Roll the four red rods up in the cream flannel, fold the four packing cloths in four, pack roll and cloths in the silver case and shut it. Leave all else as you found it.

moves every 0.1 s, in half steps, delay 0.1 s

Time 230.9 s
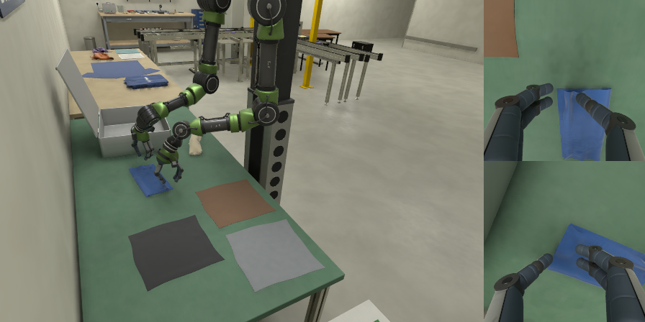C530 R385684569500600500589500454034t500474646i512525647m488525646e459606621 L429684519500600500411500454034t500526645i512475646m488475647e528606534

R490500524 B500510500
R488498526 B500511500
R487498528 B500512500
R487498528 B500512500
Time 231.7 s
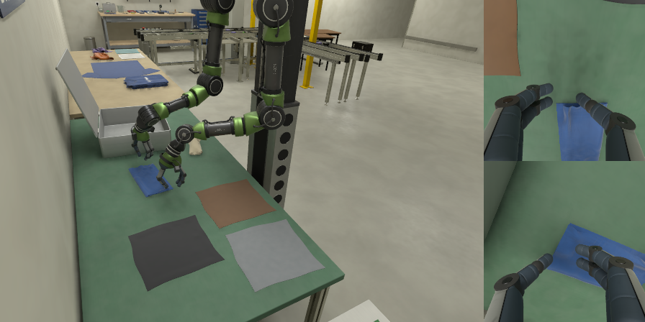C530 R385684569500600500589500454034t500474646i512525647m488525646e465606614 L434684510500600500411500454034t500526645i512475646m488475647e533606525

R484498533 B500514499
R483498534 B500515500
R482498536 B500516500
R484498537 B500516500
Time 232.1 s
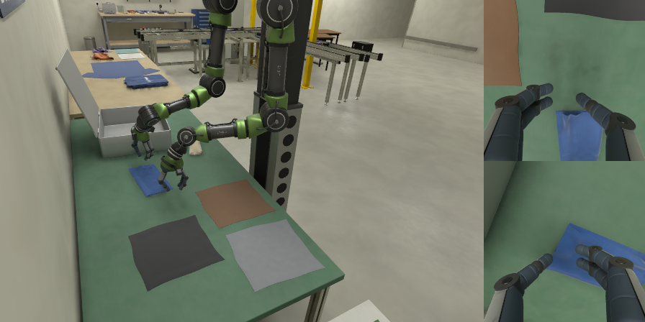C530 R385684568500600500589500454034t500474646i512525647m488525646e468606610 L437684504500600500411500454034t500526645i512475646m488475647e536606519

R484498537 B500516500
R484498537 B500516500
R481500538 B500516500
R481500538 B500516500
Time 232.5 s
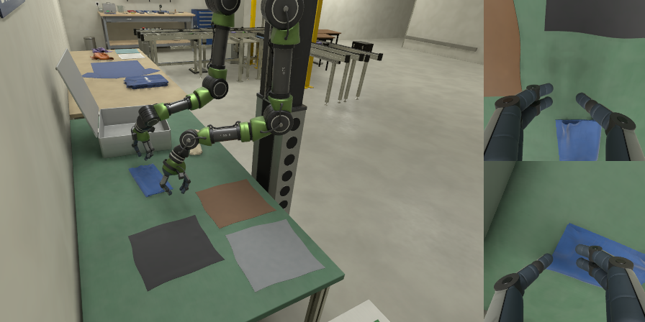C530 R385684568500600500589500454034t500474646i512525647m488525646e472606604 L440684498500600500411500454034t500526645i512475646m488475647e539606513

R482500540 B500517500
R482498540 B500517500
R483498539 B500517500
R480498539 B500517500
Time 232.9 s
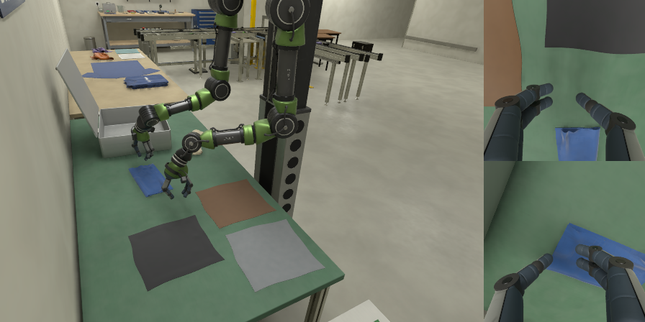C530 R385684568500600500589500454034t500474646i512525647m488525646e475606599 L443684492500600500411500454034t500526645i512475646m488475647e543606506

R480498539 B500518500
R480498539 B500518500
R482498540 B500518500
R480498539 B500517500
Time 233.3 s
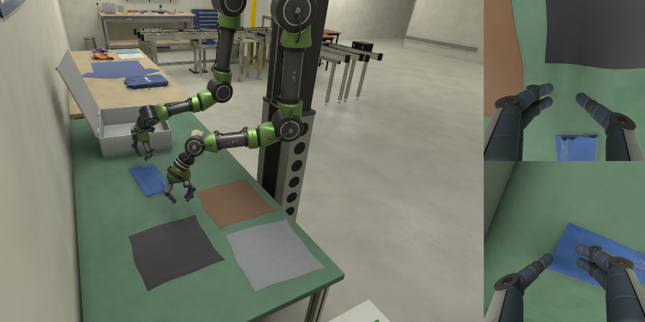C530 R386684568500600500589500454034t500474646i512525647m488525646e478606592 L447684485500600500411500454034t500526645i512475646m488475647e547606500

R481498542 B500517499
R479498541 B500517499
R481500542 B500518500
R482498540 B500518500
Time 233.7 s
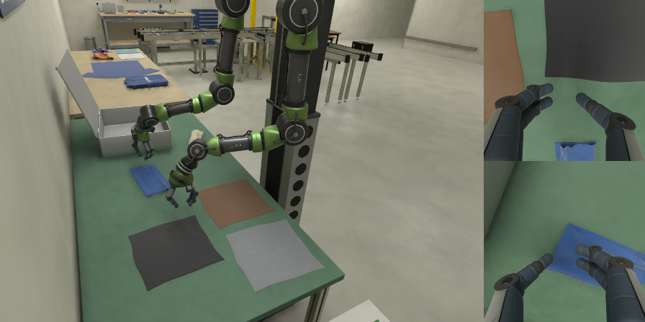C530 R385684568500600500589500454034t500474646i512525647m488525646e480606586 L451684478500600500411500454034t500526645i512475646m488475647e550606493

R481498538 B500517500
R481498538 B500517500
R480498539 B500517500
R482500540 B500517500
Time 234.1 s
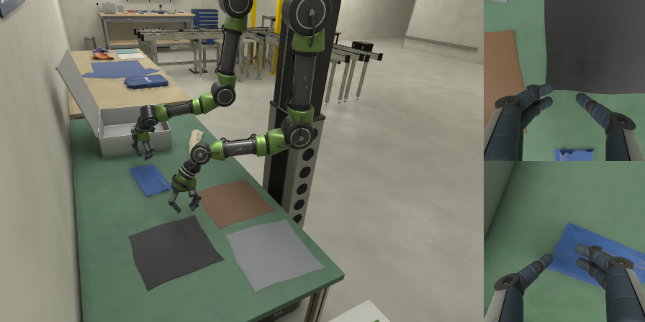C530 R386684568500600500589500454034t500474646i512525647m488525646e482606580 L454684472500600500411500454034t500526645i512475646m488475647e554606486

R483498539 B500516500
R484498537 B500516500
R482498536 B500516500
R482498536 B500515500
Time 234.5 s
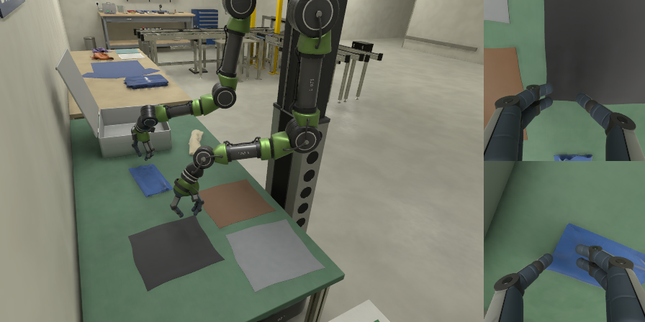C530 R386684568500600500589500454034t500474646i512525647m488525646e484605574 L458684465500600500411500454034t500526645i512475646m488475647e557606480

R483498534 B500515500
R483498534 B500515500
R484500533 B500514500
R486498534 B500514500
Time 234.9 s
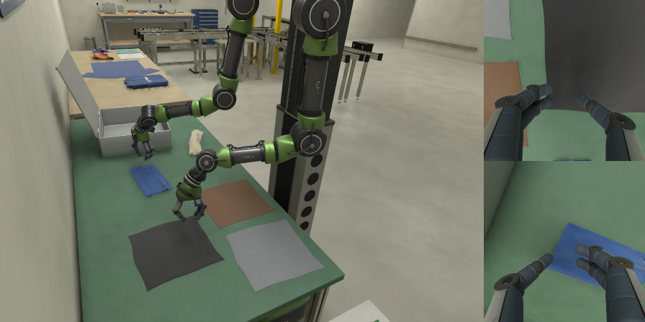C530 R386684568500600500589500454034t500474646i512525647m488525646e484605569 L461684460500600500411500454034t500526645i512475646m488475647e560606474

R484498533 B500514500
R485498531 B500513500
R487498528 B500512500
R489500529 B500512500
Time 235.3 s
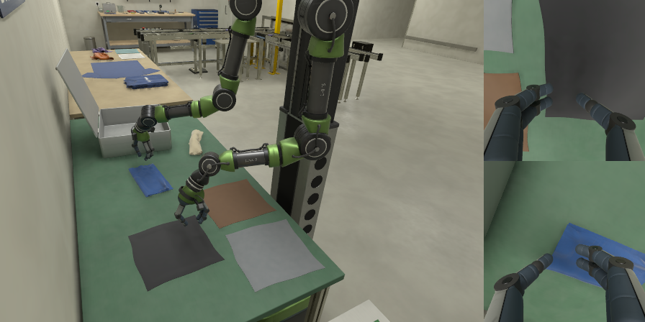C530 R385684568500600500589500454034t500474646i512525647m488525646e484605565 L464684454500600500411500454034t500526645i512475646m488475647e563606469

R487498528 B500511499
R488498526 B500511500
R488498526 B500510500
R491498522 B501510500
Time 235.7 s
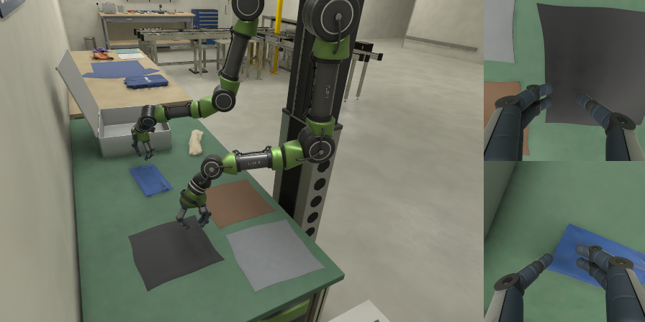C530 R385684568500600500589500454034t500474646i512525647m488525646e484604561 L466684450500600500411500454034t500526645i512475646m488475647e565606465

R492498521 B501509500
R490498520 B500509500
R491498518 B499508500
R493498519 B500507500
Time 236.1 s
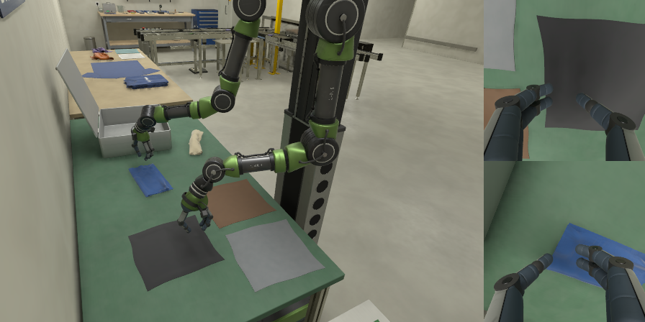C530 R385684568500600500588500453034t500474646i512525647m488525646e484604559 L467684447500600500411500455034t500526645i512475646m488475647e567606462

R494498517 B500507500
R495498516 B500506500
R495498511 B500505500
R496498510 B500504500
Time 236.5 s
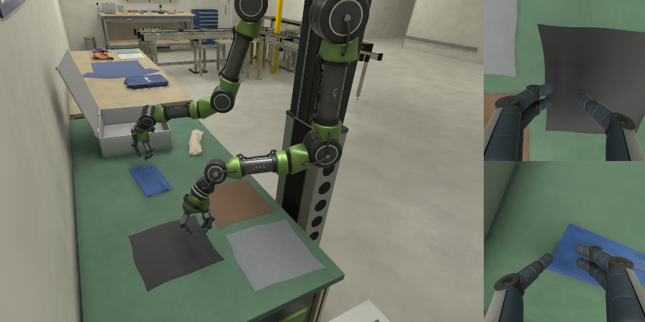C530 R385684569500600500589500453034t500474646i512525647m488525646e484603557 L469684444500600500411500454034t500526645i512475646m488475647e568606459

R496498510 B500504500
R497498508 B500504500
R500498507
R500498504 B500502500
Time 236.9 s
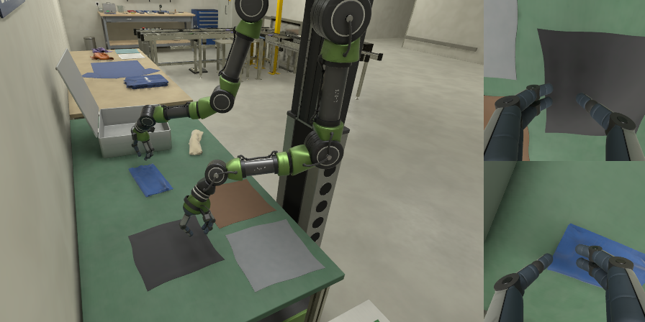C530 R385684569500600500589500454034t500474646i512525647m488525646e483603556 L470684443500600500411500454034t500526645i512475646m488475647e569606458

R500498504
hold
hold
hold
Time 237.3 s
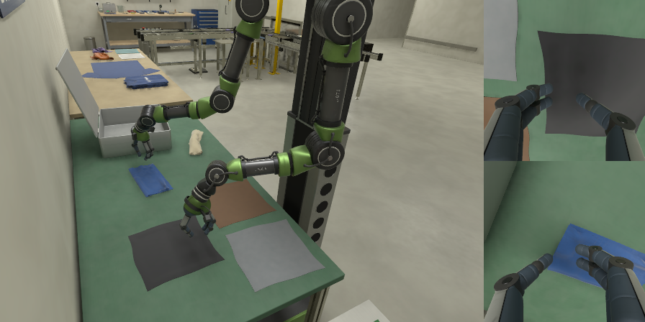C530 R385684569500600500589500454034t500474646i512525647m488525646e483603556 L470684442500600500411500454034t500526645i512475646m488475647e569606458

hold
hold
R501500498500504500500
R500502496500510500500t500501500i500499500m500499500
R499506494500518500500
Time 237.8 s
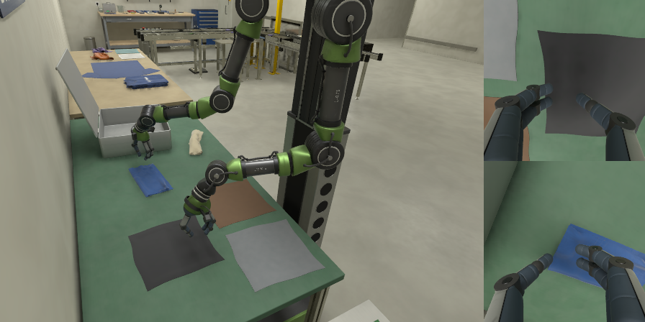C530 R385684569500600500588500452034t500474646i512525647m488525646e483603556 L470684442500600500411500454034t500526645i512475646m488475647e569606458

R498512492500528500500m500499500
R497516489500536500500
R496518488501540503500t500501500
R496520488501542503500m500499500
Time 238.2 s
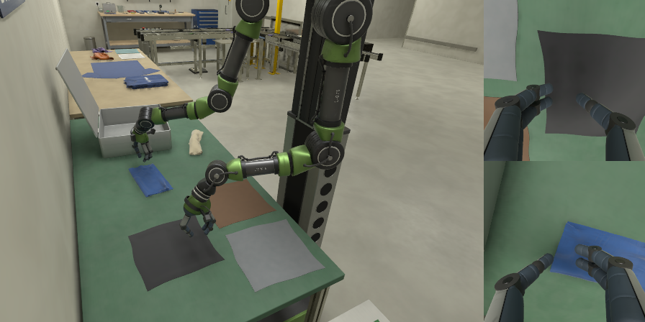C530 R384687568500600500579500439032t500475646i512524646m488524646e479602555 L470684442500600500411500454034t500526645i512475646m488475647e569606458

R497524486500544500500
R497524486500542500500
R497524489500538500500t500501500
R498522492500528500500i500499500
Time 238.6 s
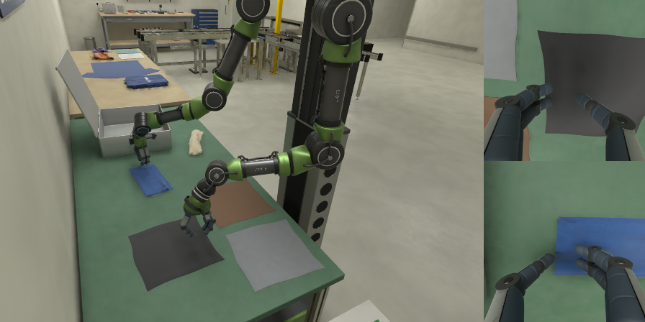C530 R383691565500600500562500421031t500476646i512524646m488523646e473599553 L470684442500600500411500454034t500526645i512475646m488475647e569606458

R499518494500520500500
R500518496500512500500
R501518498
R503518499
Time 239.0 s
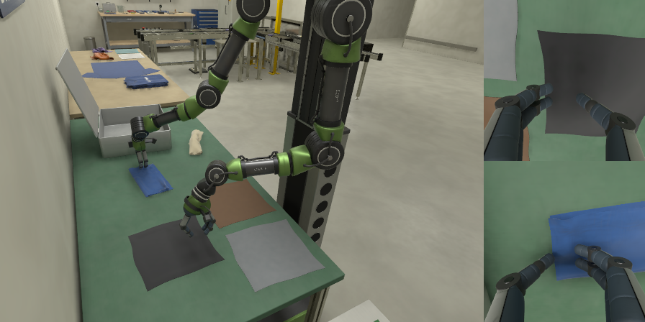C530 R383695564500600500552500415029t500476646i512523646m488523646e468597553 L470684442500600500411500454034t500526645i512475646m488475647e569606458

R503516499
R501512498
R503510499
hold
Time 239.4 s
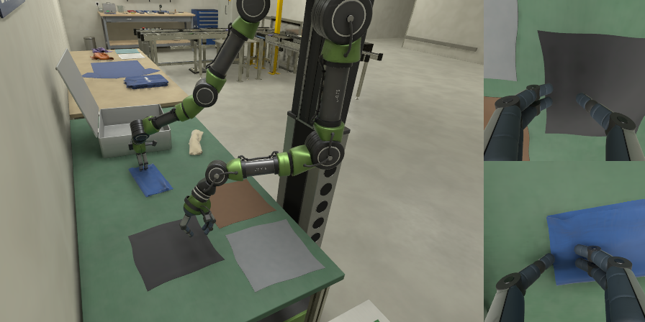C530 R383698564500600500552500415029t500476646i512523646m488523646e465596552 L470684442500600500411500454034t500526645i512475646m488475647e569606458

Rt500501500i500498501m500498501
R504504498t500508498i500495499m500495499
Rt500515494i500490497m500490497
R505504496t500522491i500484495m500484495
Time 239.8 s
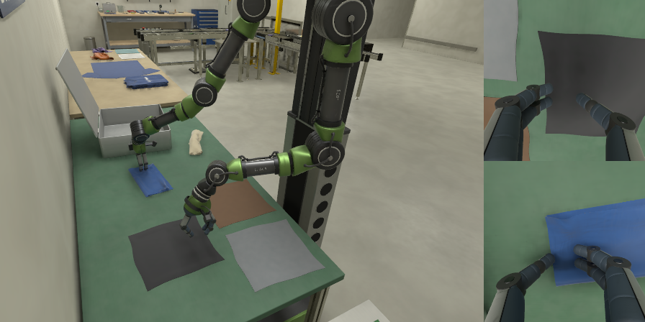C530 R383698564500600500552500415023t500480645i512520646m488520646e465595552 L470684442500600500411500454034t500526645i512475646m488475647e569606458

R505502496i500486496
R508500495t500511496i500490497m500490497
Rt500506498i500493498m500493498
R508498495t500506499
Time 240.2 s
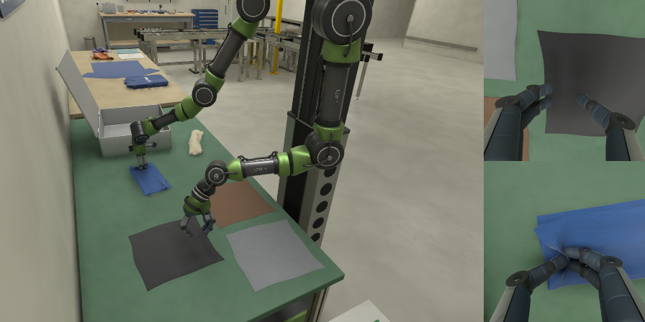C530 R383698563500600500552500415000t500496639i512509643m488509642e466596552 L470684442500600500411500454034t500526645i512475646m488475647e569606458

R506498494i500493498m500493498
R506498494t500507498i500492498m500492498
R506498494t500508497i500491497m500491497
R506500494i500490497
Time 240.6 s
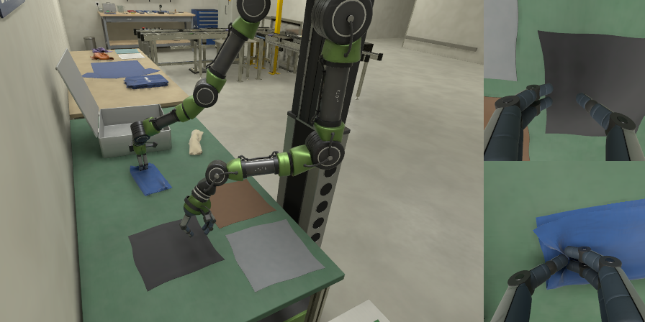C530 R384698563500600500552500415000t500497640i512508644m488508644e467596552 L470684442500600500411500455034t500526645i512475646m488475647e569606458

R506500494t500509496i500490496m500490496
R506500494
Rt500510496i500490496
R505500496
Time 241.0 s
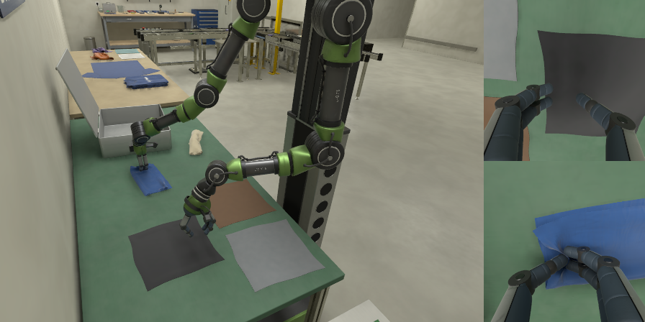C530 R384698562500600500552500415000t500496640i512508644m488508644e467597552 L470684442500600500411500454034t500526645i512475646m488475647e569606458

Rm500490496
Rt500510495m500489496
Ri500489496
Ri500489495
Rt500511495m500489495
Ri500489495
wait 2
R501500503t500508496i500491496m500491496
R500498504t500497500i500501499m500501499
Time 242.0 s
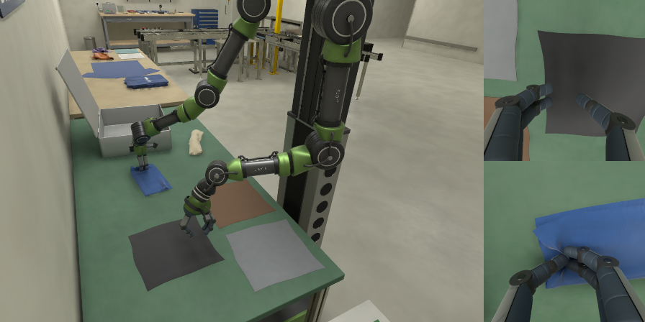C530 R385698562500600500552500415000t500497641i512508645m488508645e468597551 L470684442500600500411500454034t500526645i512475646m488475647e569606458

R498498506t500483504i500512502m500512502
R497496508t500478505i500516502m500516502
R497494508t500480504i500517502m500517502
R497494508t500489502i500515502m500514502
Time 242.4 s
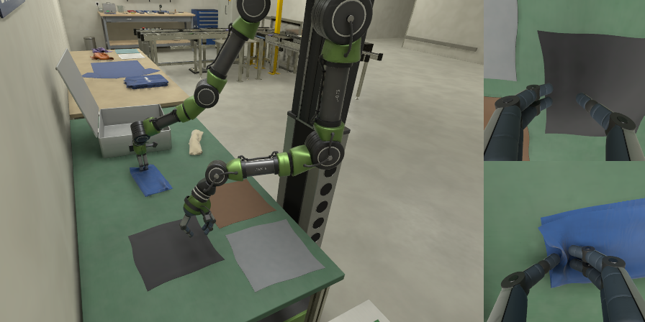C530 R384698563500600500552500415024t500479645i512520646m488520646e467597552 L470684442500600500411500454034t500526645i512475646m488475647e569606458

R498496506t500494501i500511501m500510501
R498498506t500498500
R498498506t500501500
R497498508i500501500m500501500
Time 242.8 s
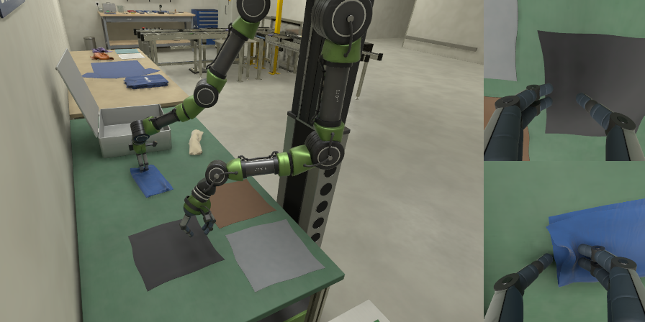C530 R383697564500600500552500415038t500474646i512530647m488529647e466596552 L470684442500600500411500454034t500526645i512475646m488475647e569606458

R497498508i500499500m500499500
R498498506i500497500m500498500
R500500504i500496500m500497500
R501502503498500499500i500496500m500496500
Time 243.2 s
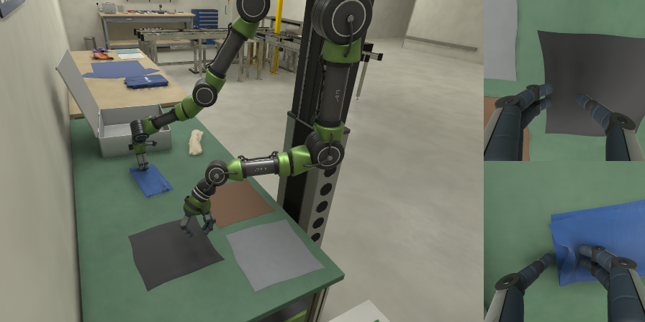C530 R383697565500600500552500415036t500475646i512528647m488528647e466596553 L470684442500600500411500454034t500526645i512475646m488475647e569606458

R502504501497500498500i500496500m500496500
R502508501495500497500i500496500m500496500
R502508501495500497500
R502510501i500497500m500497500
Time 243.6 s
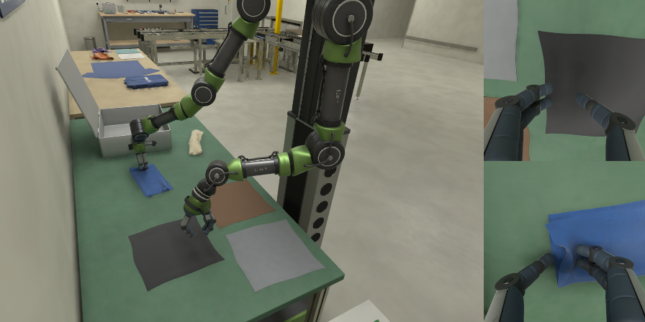C530 R382698565501600497552497415031t500476645i512525647m488525647e463595553 L470684442500600500411500454034t500526645i512475646m488475647e569606458

Rt500499500
R503510499498500499500
hold
Rt500498501
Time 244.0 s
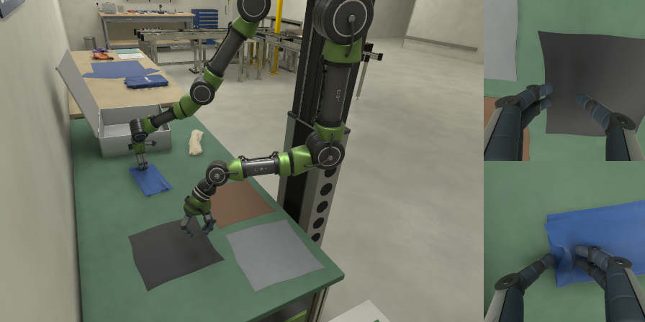C530 R382698565502600497552496415030t500476645i512524647m488523647e462594553 L470684442500600500411500455034t500526645i512475646m488475647e569606458

hold
Rt500497501
R506508499t500501500i500497499m500497499
R507508497t500507498i500493498m500493498
R508506495t500514495i500488496m500488496
R509506494t500520492i500485495m500485495
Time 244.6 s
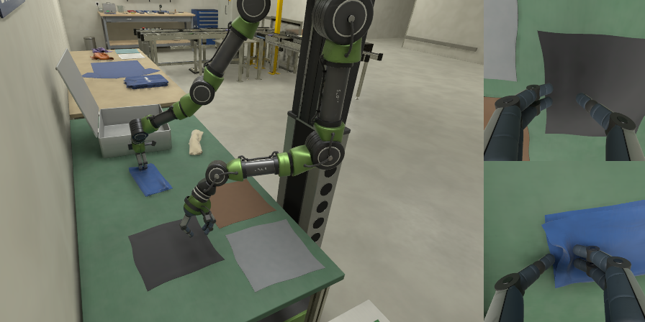C530 R382698565502600497552496415018t500482643i512518645m488517645e463594553 L470684442500600500411500454034t500526645i512475646m488475647e569606458

Rt500516494i500488496m500488496
R506500494t500511497i500491498m500491498
R506498494i500493499m500492498
R506498494t500507498m500493499
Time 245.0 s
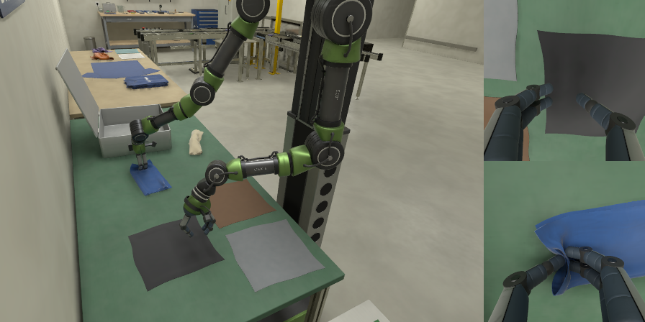C530 R383698564502600496552496415000t500492640i512510643m488509643e464595553 L470684442500600500411500454034t500526645i512475646m488475647e569606458

R506500494t500509497i500492498m500492498
R506500494t500509497
R508500495t500510496i500491497m500491497
R508502495t500511496i500490497m500490497
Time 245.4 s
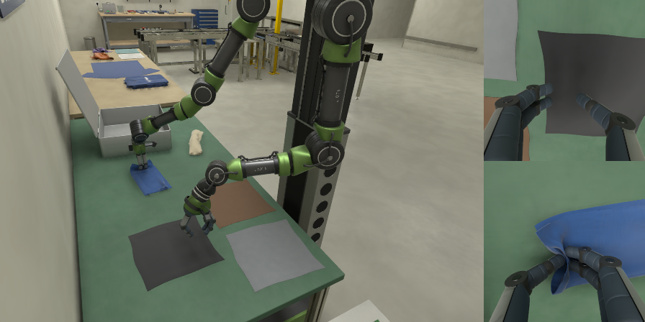C530 R383698563502600496552496415000t500492641i512509644m488509644e464595553 L470684442500600500411500455034t500526645i512475646m488475647e569606458

R508502495t500511495
R508502495m500490496
R509502494t500512495i500489496m500489496
hold
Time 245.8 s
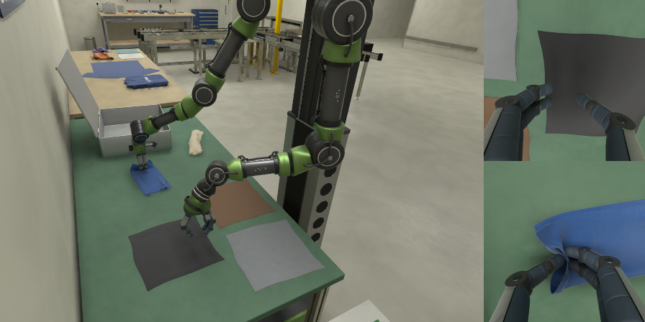C530 R384698563502600496552496415000t500492642i512509644m488508644e465596552 L470684442500600500411500454034t500526645i512475646m488475647e569606458

R506502494
Rt500513494i500489495
Rm500489495
Ri500488495
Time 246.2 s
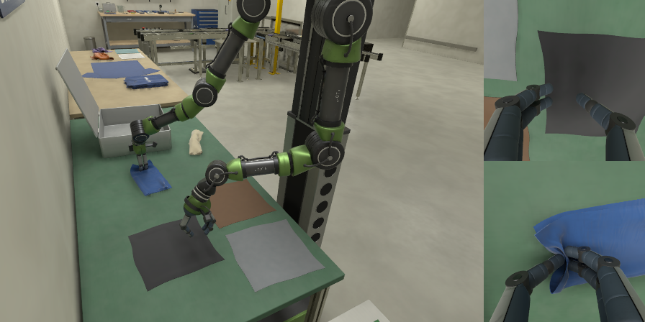C530 R384698562502600496552496415000t500492642i512509645m488508645e466596552 L470684442500600500411500454034t500526645i512475646m488475647e569606458

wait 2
R507498497
R508494495
R509484494
R509476489
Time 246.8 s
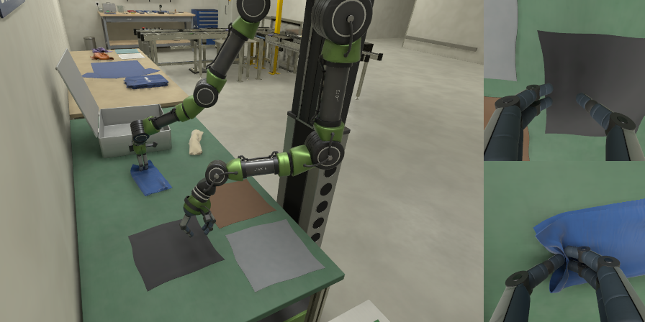C530 R385697561502600496552496415000t500492642i512509645m488508645e467597552 L470684442500600500411500454034t500526645i512475646m488475647e569606458

R510468488
R514466485
R516464482502500501500
R518462478
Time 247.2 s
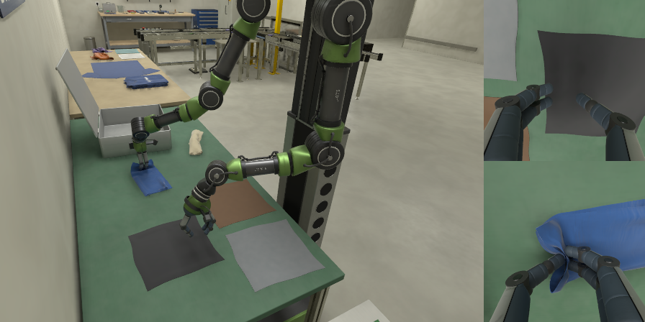C530 R386692559502600497552496415000t500492642i512509645m488508645e473599552 L470684442500600500411500454034t500526645i512475646m488475647e569606458

R519460474502498501500
R523460472
R525462468502498501500
R526466467
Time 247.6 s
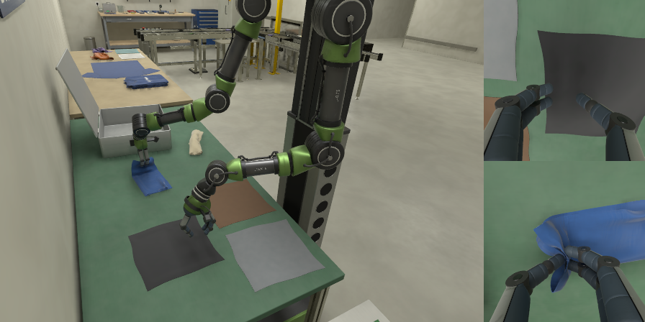C530 R390686555501600498553497415000t500492642i512509645m488508645e480602551 L470684442500600500411500454034t500526645i512475646m488475647e569606458

R527470465502500501500
R526474467502500501500
R527476465
R527478465502500501500
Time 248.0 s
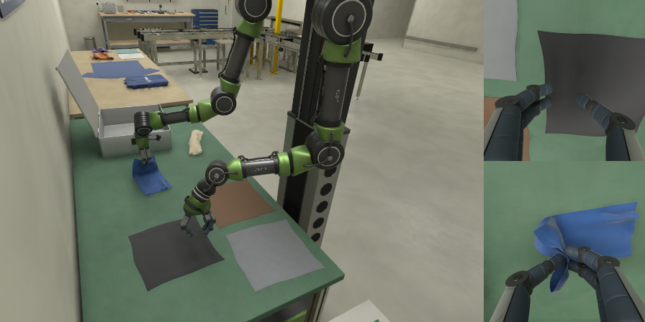C530 R394682549500600499553499415000t500492642i512509645m488508645e485603550 L470684442500600500411500454034t500526645i512475646m488475647e569606458

R528482463502498501500
R530490464
R530496460502498501500
R531504458
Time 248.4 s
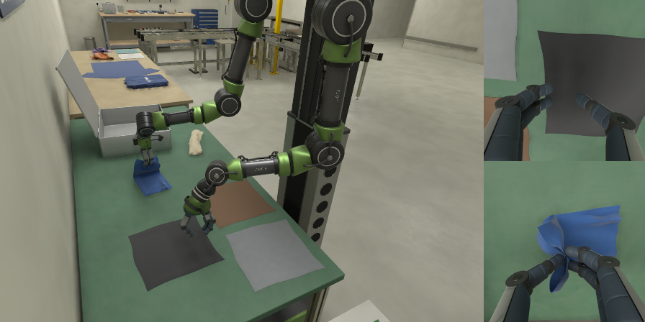C530 R398679543500600500554500416000t500492642i512509645m488508645e489604549 L470684442500600500411500454034t500526645i512475646m488475647e569606458

R535510456
R533516455
R532520456
R533524459
